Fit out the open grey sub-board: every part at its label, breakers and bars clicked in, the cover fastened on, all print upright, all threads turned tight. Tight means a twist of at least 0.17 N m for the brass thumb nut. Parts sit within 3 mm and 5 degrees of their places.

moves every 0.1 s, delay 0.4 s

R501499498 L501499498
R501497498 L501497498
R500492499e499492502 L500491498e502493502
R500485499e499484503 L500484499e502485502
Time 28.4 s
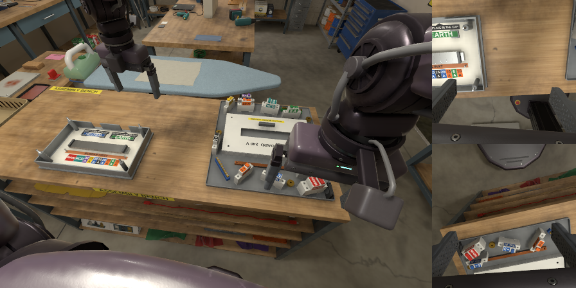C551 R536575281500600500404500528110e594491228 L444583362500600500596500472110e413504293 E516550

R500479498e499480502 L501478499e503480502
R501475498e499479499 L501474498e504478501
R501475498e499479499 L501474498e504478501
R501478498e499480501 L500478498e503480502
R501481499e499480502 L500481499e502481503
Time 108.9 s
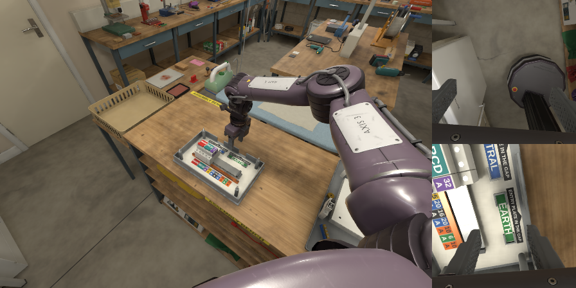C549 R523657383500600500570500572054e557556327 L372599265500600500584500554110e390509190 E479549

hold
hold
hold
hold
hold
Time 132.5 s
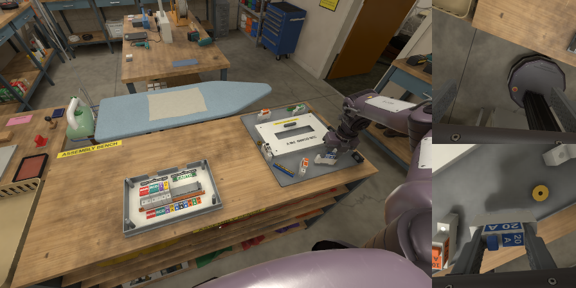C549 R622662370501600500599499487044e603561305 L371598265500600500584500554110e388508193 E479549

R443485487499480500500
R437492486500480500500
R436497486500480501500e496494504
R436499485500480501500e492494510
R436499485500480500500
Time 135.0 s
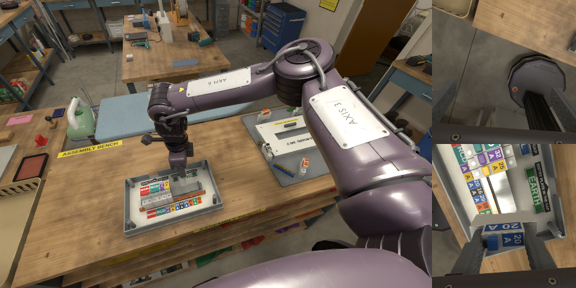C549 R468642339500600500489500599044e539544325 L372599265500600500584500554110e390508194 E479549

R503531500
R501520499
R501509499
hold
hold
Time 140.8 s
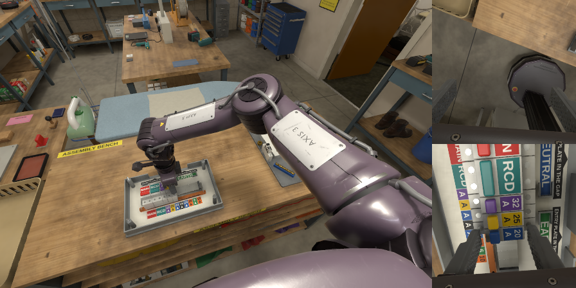C549 R459662337500600501471499596054e523558321 L372599265500600500584500554110e390508194 E479549

R556496526500542500500
R556498526500542500500
R554499525500542501500
R555500525500542500500
R555500526500541500500
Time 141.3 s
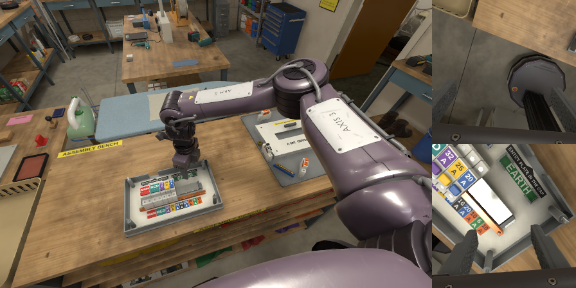C549 R482651349500600501545499589062e547553327 L372598265500600500584500554110e389508194 E479549

R555500527500541500500e530498494
R555500526500542500500e525494495
R554499526500542500500
R555499526500542500500
R555500526500541500500
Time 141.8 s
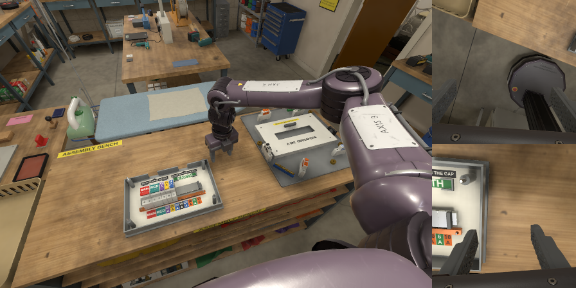C549 R508651362500600501593500537062e566556326 L372598265500600500584500554110e389508194 E479549

R554500526500541500500
R553502525500542500500
R547506523500542500500
R541509519500542500500
R527511512501541500500
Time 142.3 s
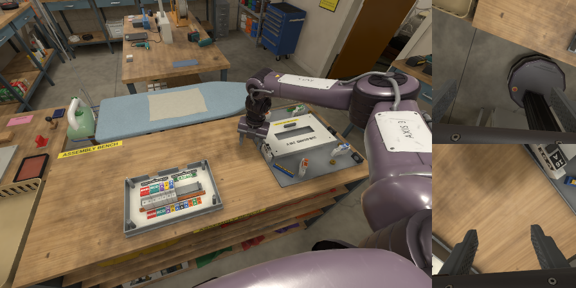C549 R539651377500600500591500458062e580556321 L372599265500600500584500554110e389509194 E479549

R514512506501538499500
R506507501500524499500
R501502499
hold
hold
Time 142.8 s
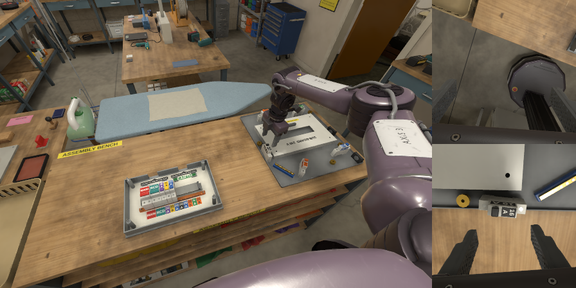C549 R560656387500600500533500406062e581562320 L371599265500600500584500554110e388509193 E479549

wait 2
R500499498
R499498498
hold
R500499498
hold
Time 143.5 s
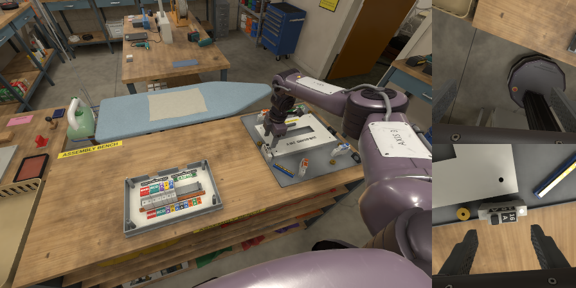C549 R560658388500600500520500402062e580564320 L371599265500600500584500554110e389509194 E479549

hold
R501514499
R501528500500499500500
R501531500
R500526499
R500519498501500500500
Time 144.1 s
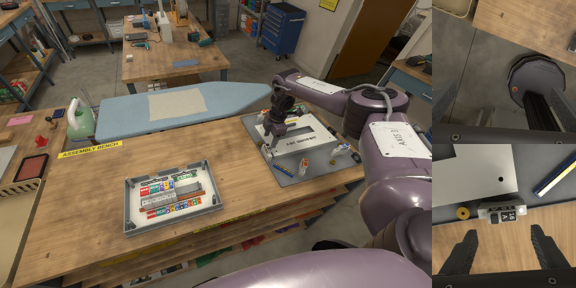C549 R560658388500600500520500402062e580564321 L371599265500600500584500554110e389509194 E479549

R500512498
R501505498
R501501498
hold
R500499498500500500460
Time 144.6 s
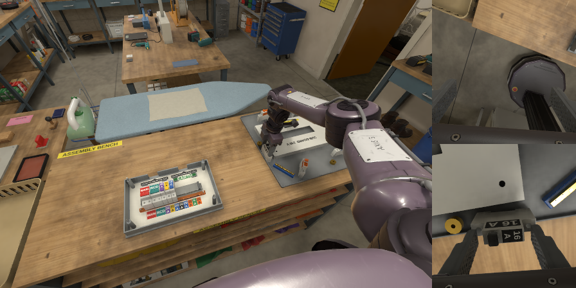C549 R560673388500600500521500402062e574571321 L372599265500600500584500554110e389509193 E479549

R500499498500500500460
R500499498500500500460
R501499498500500500460
R501499498500500500460
R501499498500500500490
R500499498500500500490
